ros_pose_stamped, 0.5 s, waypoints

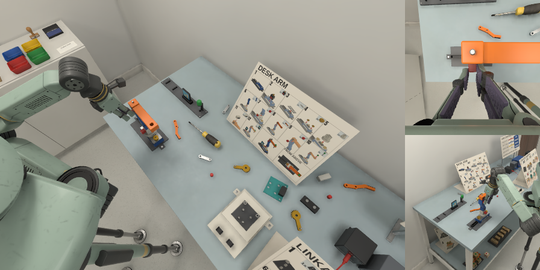R 535 22 207, 23 -10 -97, -55 -83 -5, 15. Base. Camera 195 -415 795, 47 18 -86, 28 -96 -5
pose: {position: {x: 0.5347, y: 0.0218, z: 0.2068}, orientation: {x: 0.950, y: -0.287, z: 0.124, w: 0.013}}
gripper: {position: 0.0149}
base: {forward: 0.0000, left: 0.0000, turn_left: 0.000}

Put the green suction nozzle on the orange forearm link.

pose: {position: {x: 0.5348, y: 0.0218, z: 0.2058}, orientation: {x: 0.950, y: -0.287, z: 0.124, w: 0.013}}
gripper: {position: 0.0301}
base: {forward: 0.0000, left: -0.0003, turn_left: 0.000}
